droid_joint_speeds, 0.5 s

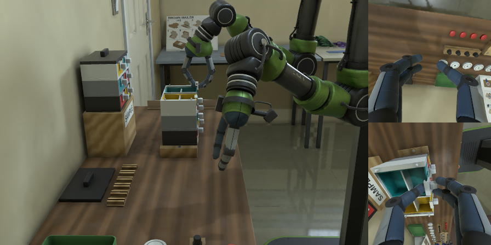R joints -20 1 129 -11 -89 -160, 474 -90 206, 4 9 -100, -100 4 -3, 15, tips 0 -15 145, 12 20 147, -12 13 145. L joints 25 -6 130 -30 -93 -120, 411 423 175, 24 0 -97, -2 100 -1, 29, tips 0 23 145, 12 -23 146, -12 -23 147. Torso joints 627. Base. Camera 440 1188 542, 6 -94 -35, -100 -6 -3

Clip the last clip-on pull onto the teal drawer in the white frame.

[-0.15, 0.03, -0.08, -0.28, -0.03, -0.04, 1.00, 0.000, 0.000, 0.000, 0.000, 0.000, 0.000, 0.000, 0.000, 0.000, 0.00, 0.00, 0.00, 0.00, 0.00, 0.00, 0.77, 0.000, 0.000, 0.000, 0.000, 0.000, 0.000, 0.000, 0.000, 0.000, 0.000, 0.000, 0.000, 0.000]
